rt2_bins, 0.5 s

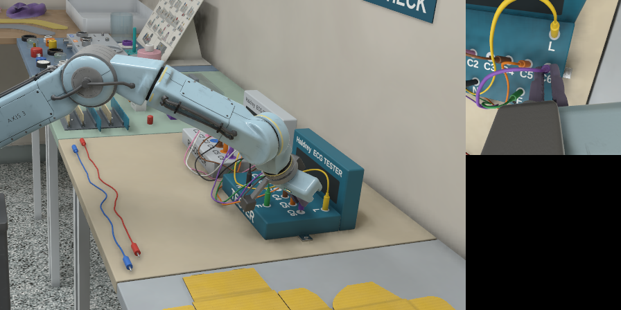R -154 -712 73, 22 -58 -78, -93 -37 1, 10. Base. Camera -1291 -114 659, 87 -34 -37, -34 -94 8

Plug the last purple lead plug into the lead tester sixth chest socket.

0 128 128 117 128 128 128 255 128 128 128
